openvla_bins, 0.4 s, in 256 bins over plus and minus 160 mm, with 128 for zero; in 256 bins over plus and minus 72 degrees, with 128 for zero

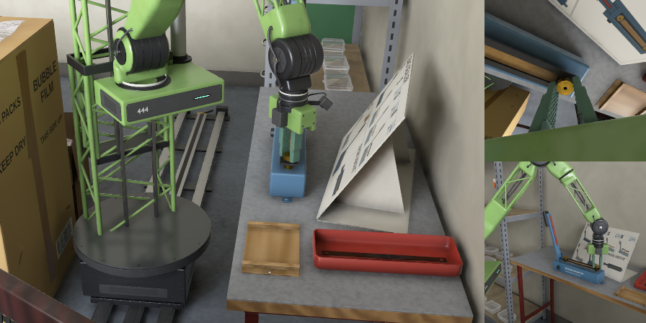R 107 -6 1473, -2 89 46, 56 39 -73, 26. Base. Camera 757, 2 -89 -46

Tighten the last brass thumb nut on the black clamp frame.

128 128 128 127 175 153 37 128 128 128
